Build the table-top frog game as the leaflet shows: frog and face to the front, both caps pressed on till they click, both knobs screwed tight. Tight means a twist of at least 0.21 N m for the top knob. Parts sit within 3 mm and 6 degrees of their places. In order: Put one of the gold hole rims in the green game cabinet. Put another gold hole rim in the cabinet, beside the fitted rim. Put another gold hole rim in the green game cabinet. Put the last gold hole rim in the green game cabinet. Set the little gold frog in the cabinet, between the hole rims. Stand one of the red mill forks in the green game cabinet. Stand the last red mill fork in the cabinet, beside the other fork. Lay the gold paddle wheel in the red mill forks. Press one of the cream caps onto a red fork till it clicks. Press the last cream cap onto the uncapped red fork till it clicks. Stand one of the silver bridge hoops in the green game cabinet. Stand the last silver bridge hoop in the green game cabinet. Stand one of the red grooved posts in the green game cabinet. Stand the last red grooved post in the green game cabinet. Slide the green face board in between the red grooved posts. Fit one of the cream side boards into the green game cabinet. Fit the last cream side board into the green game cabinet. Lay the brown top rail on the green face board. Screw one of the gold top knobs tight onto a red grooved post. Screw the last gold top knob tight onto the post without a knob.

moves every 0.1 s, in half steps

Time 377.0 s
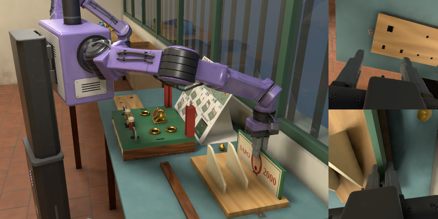C522 R578640489500600500596500526012e509556453 L449624675500600500532500405069e381520664

R498424504
R494396508
R483380520
R472378537
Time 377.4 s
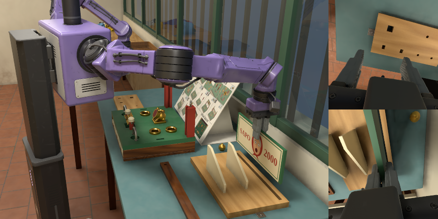C522 R577622492500600500596500526012e506553450 L449624675500600500532500405069e381520664

R459386553
R449394568
R439408579e496478503
R432420589
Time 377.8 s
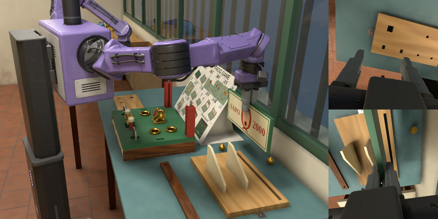C522 R567604504500600500597500526012e504550449 L449624675500600500532500405069e381520664

R426432595
R425440598502500501500
R423448602
R422452604
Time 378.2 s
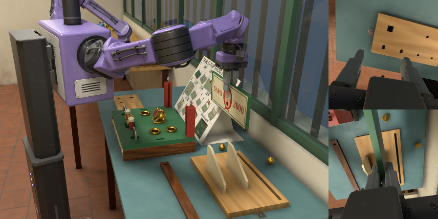C522 R554594521500600500597499526012e505542452 L449624675500600500532500405069e381520664

R422454604e513442545
R420456603e512442551
R419456605e510440559
R419456605e506436566
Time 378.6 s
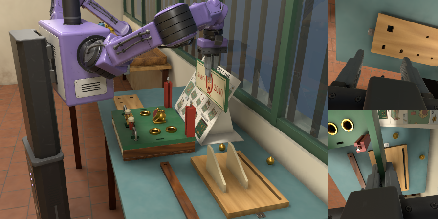C522 R540586540500600500597500526012e507531461 L449624675500600500532500405069e381520664

R419456605e503434573
R419456605e500436579
R419456605e495440583
R422460604
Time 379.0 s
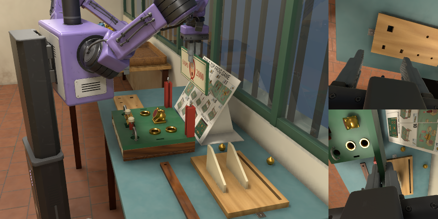C522 R526578558500600500597500526012e507520475 L449624675500600500532500405069e381520664

R425484597
R434514585
R454546559
R476562533e518512534
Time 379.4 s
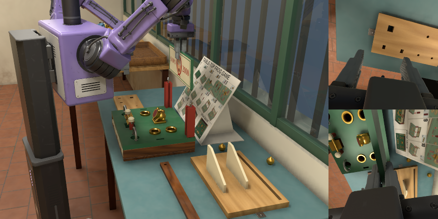C522 R515581572500600500597500526012e506513489 L449624675500600500532500405069e381520664

R492564512
R496556503
R498542499
R497530501
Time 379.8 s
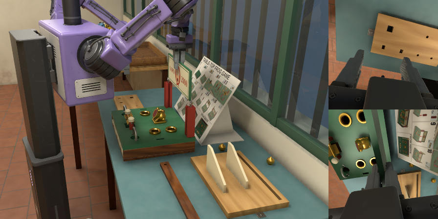C522 R515591573500600500597500526012e509516491 L449624675500600500532500405069e381520664

R497516501
hold
hold
hold
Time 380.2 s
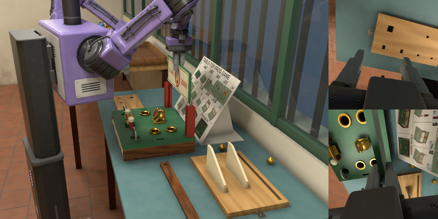C522 R515593573500600500597500526012e509517492 L449624675500600500532500405069e381520664

hold
R502502501
R502506501499500502500
R503510499
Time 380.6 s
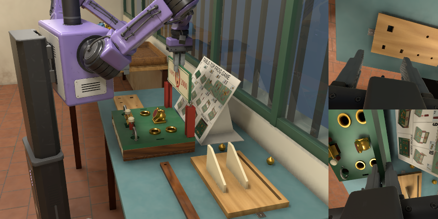C522 R515593573499600500597501526012e510517492 L449624675500600500532500405069e381520664

R503510499
R503510499
R500510500
R498510499
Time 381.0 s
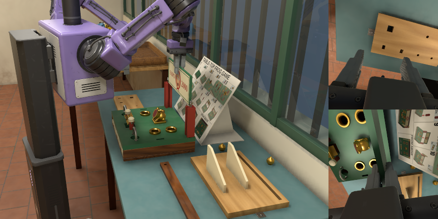C522 R515596573499600500597501526012e510518492 L449624675500600500532500405069e381520664

R498510499
R500510500
R500510500499500502500
hold
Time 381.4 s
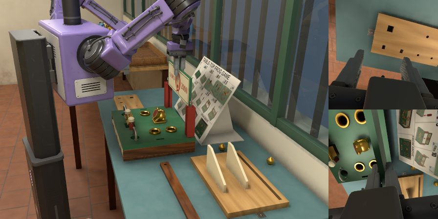C522 R515598573499600500597501526012e511519493 L449624675500600500532500405069e381520664

hold
hold
R500514500
R500530500e512514504
R498546499e517520506
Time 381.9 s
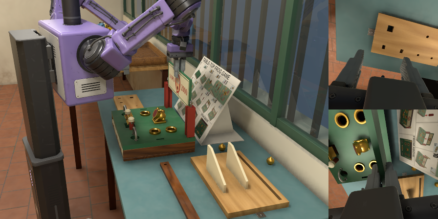C522 R515600573498600499597502526012e512520494 L449624675500600500532500405069e381520664

R500554500
R501558498
R501560498
R498558499
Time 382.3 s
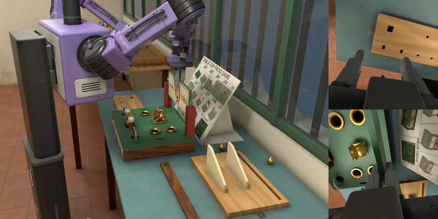C522 R515611573498600499597502526012e515523496 L449624675500600500532500405069e381520664

R498558499
R498558499e515526515
R500556500
R500544500
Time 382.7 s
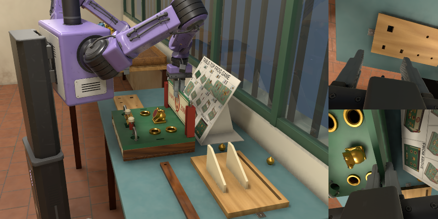C522 R515621573498600499597502526012e517528499 L449624675500600500532500405069e381520664

R500530500
R498514499
hold
hold
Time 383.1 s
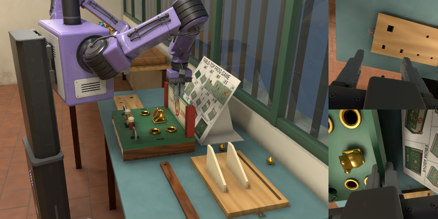C522 R515625573499600500597501526012e518529500 L449624675500600500532500405069e381520664

hold
R502500501500500500500
hold
hold
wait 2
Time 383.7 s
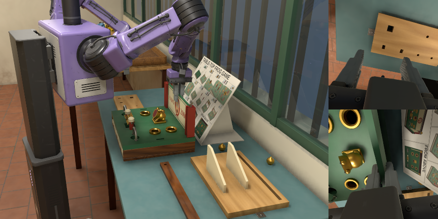C522 R515625573499600500597501526012e518529500 L449624675500600500532500405069e381520664

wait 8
R500500500500500500515
R498504499500500500514
hold
hold
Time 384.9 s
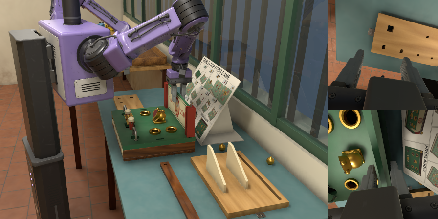C522 R515625573499600500597501526027e518529500 L449624675500600500532500405069e381520664

hold
hold
R500492500
R500476500
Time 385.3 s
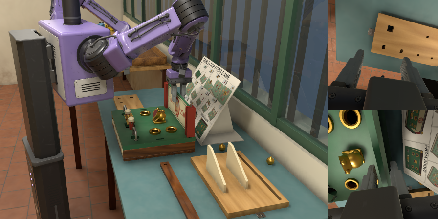C522 R515625573499600500597501526026e518529500 L449624675500600500532500405069e381520664

R503452495
R506426483
R512416459e478476433
R522430423e479490401
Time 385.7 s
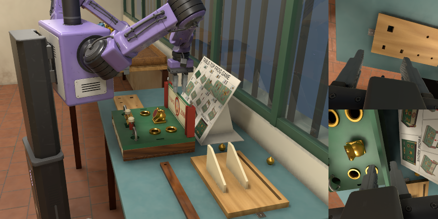C522 R516612569499600500597501526026e515524494 L449624675500600500532500405069e381520664

R530454394500500500504e477508378
R536474377e474526367
R537486371498500499500e468542366
R537494371e461560370
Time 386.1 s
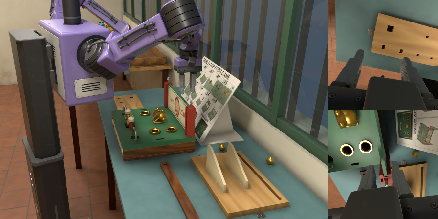C522 R523607547500600501597500526030e510528470 L449624675500600500532500405069e381520664

R537498371498500499503e454578375
R536502373e451610378
R535504372e447644389
R536508373497498501500
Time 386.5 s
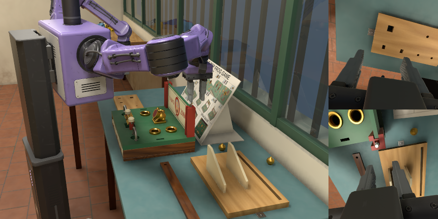C522 R529607524500600502597500526033e501547447 L449624675500600500532500405069e381520664

R537512371496498500503e438668437
R536518373e432648458
R536528370
R535540376
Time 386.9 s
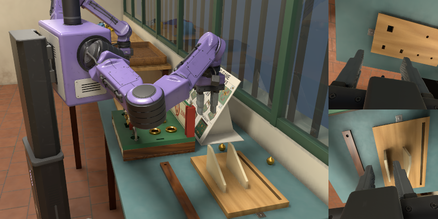C522 R536610502500600502596500527036e489576437 L449624675500600500532500405069e381520664

R531558388e432574487
R526578406e439564496
R518586430
R511576461
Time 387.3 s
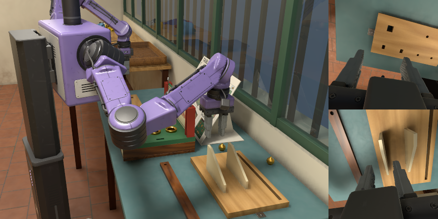C522 R540623486499600501596500527036e477590436 L449624675500600500532500405069e381520664

R504554484
R500528496
hold
hold
hold
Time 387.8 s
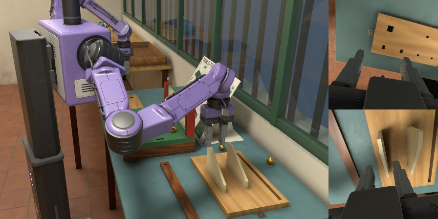C522 R541628485500600500596500527036e475594437 L449624675500600500532500405069e381520664

R501516498
R501532498
R502554496500502500500e483540516
R501566498e478550520
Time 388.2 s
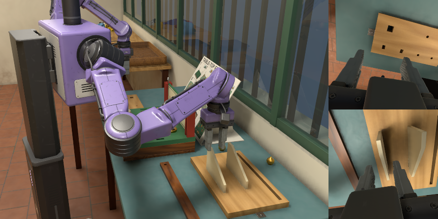C522 R541633485500600500596500526036e474597438 L449624675500600500532500405069e381520664

R501564498
R500552500e486524511
R500530500e492508503
Re494500499
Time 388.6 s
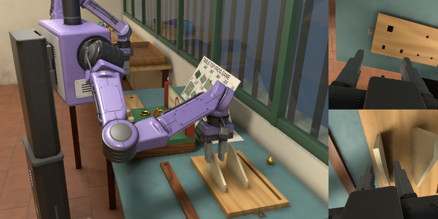C522 R541643484499600500597501526036e471602441 L449624675500600500532500405069e381520664

hold
R500498500500500500464
hold
hold
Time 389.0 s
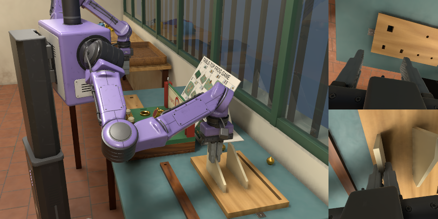C522 R541643484500600500597500526007e471602441 L449624675500600500532500405069e381520664

hold
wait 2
R500484500
R500464500
R499430502e516462481
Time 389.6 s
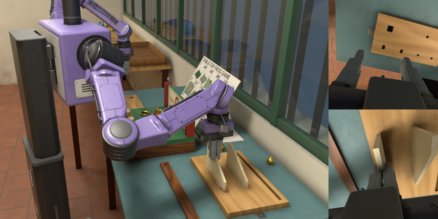C522 R541640484500600500597500526007e471600440 L449624675500600500532500405069e381520664

R498404504500502500500e525446477
R496382507500504500500e533432476
R494374515500506500500e539420477
R489372526500508500500e540414483
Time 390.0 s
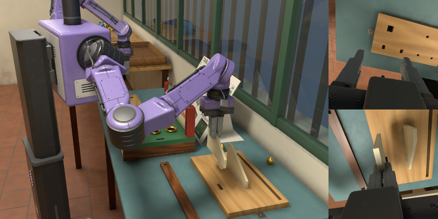C522 R540619486501600500597499523007e476589436 L449624675500600500532500405069e381520664

R485376537499512502500e544416489
R477382553499518502500
R471392569499526502500
R463410585500532500500
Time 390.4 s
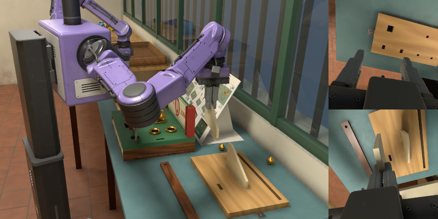C522 R536598496500600499599500511007e485574435 L449624675500600500532500405069e381520664

R456430599502536501500
R452454610502540501500
R448472617502544501500
R448488619502546501500
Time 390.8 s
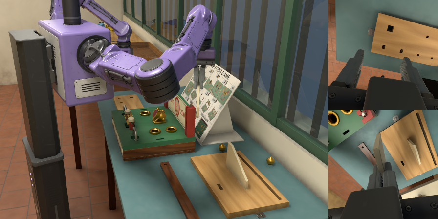C522 R527590516500600499599499486007e496561440 L449624675500600500532500405069e381520664

R448498619502546501500
R448504619502544501500
R447506621502544501500
R447506621503544499500
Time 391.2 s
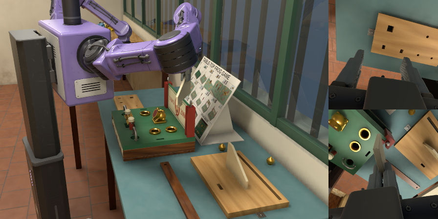C522 R518591537500600499591499459007e507546453 L449624675500600500532500405069e381520664

R447506621503546499500e546426603
R448504619503546499500e540432611
R447506621504546502500e532438618
R447504621504544502500e520440623
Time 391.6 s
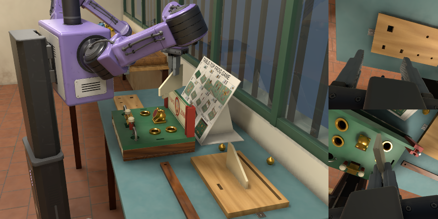C522 R508592559500600499576499435007e514533473 L449624675500600500532500405069e381520664

R448506622503544499500e509446626
R448504622503546499500e498452630
R447506621503546499500e489458630
R447504621503546499500e481464628
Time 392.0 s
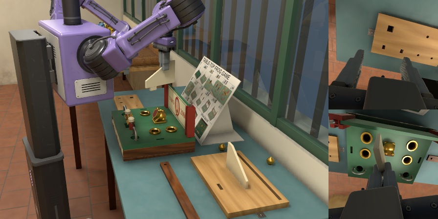C522 R499593580500600499555499417007e515524497 L449624675500600500532500405069e381520664

R448506619503544499500e472472625
R451514612503542499500e466484618
R457524601503538499500e466494606
R469542574502528501500e478508581
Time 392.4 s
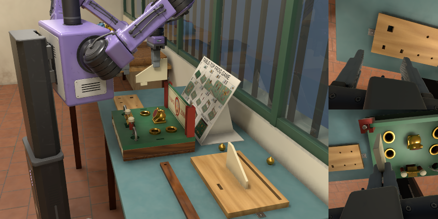C522 R490596600500600499533499405007e509520519 L449624675500600500532500405069e381520664

R481558546502518501500e491518556
R493570523503510499500e504526536
R496572512503506499500
R499574506
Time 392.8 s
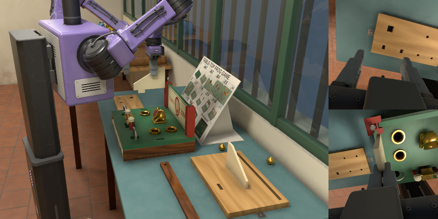C522 R488608604500600499526499404007e508524528 L449624675500600500532500405069e381520664

R498574504
R498570504e510532521
R499562502
R502552501
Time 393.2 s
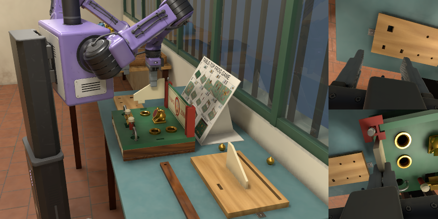C522 R488621605500600499526499404007e510529532 L449624675500600500532500405069e381520664

R500542500
R500524500
hold
hold
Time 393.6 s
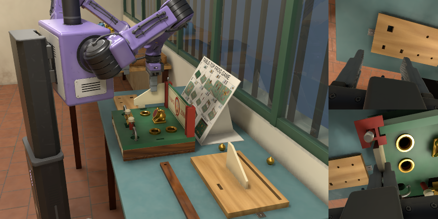C522 R488625605500600500526500404007e510532534 L449624675500600500532500405069e381520664

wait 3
R500500500500502500500
R504502502
R505504503
R509504505
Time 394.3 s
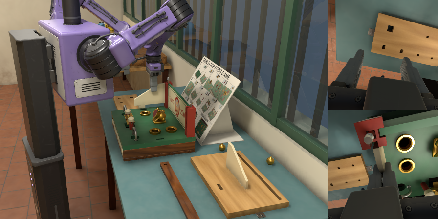C522 R489626605500600500525500403007e510532534 L449624675500600500532500405069e381520664

R510504503
R510506503
R506508501
R502510501
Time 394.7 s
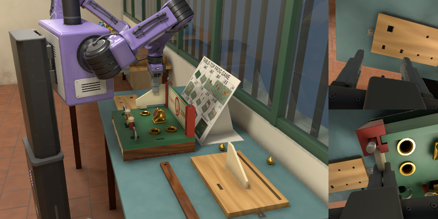C522 R490627606500600500525500403007e510533534 L449624675500600500532500405069e381520664

R500512500
R500512500
R500512500e507514499
R500512500502500501500e507514499
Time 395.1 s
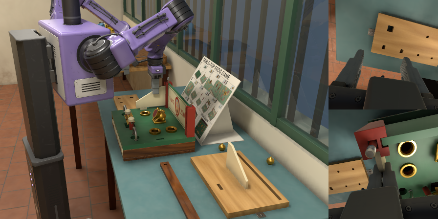C522 R490629606500600500526500403007e511534535 L449624675500600500532500405069e381520664

R501512498
R501510498
R500510500
hold
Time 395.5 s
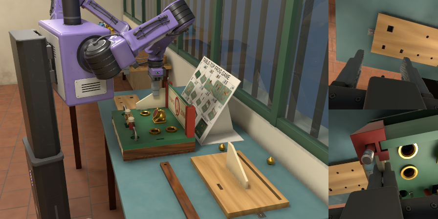C522 R490631606500600500525500403007e511536535 L449624675500600500532500405069e381520664

hold
hold
R498500499500500500519
hold
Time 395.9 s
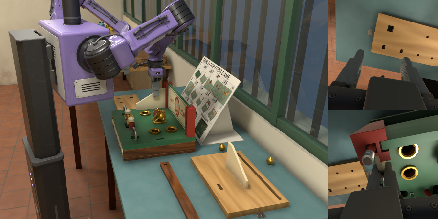C522 R490631606500600500525500403025e511536535 L449624675500600500532500405069e381520664

hold
hold
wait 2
R501496498
R501484498
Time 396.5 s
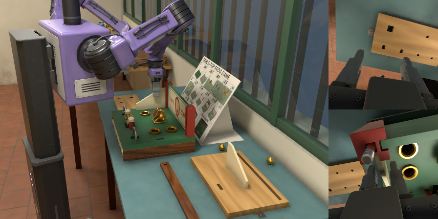C522 R490631606500600500525500403026e511536535 L449624675500600500532500405069e381520664

R501466498
R504438497
R511416492500496500500e500464466
R534414473500486500500e514470442
